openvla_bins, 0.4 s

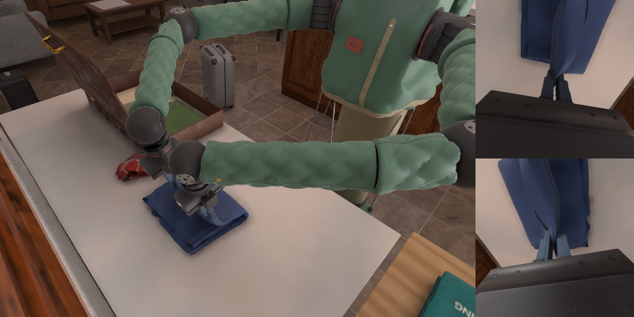R -176 64 820, 18 68 71, -71 59 -38, 10. L -82 133 747, 6 60 80, 72 -58 38, 6. Base. Camera 736, 1 -74 -67

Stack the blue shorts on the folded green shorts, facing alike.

108 157 129 134 132 121 12 108 157 129 135 134 123 10 128 128 128
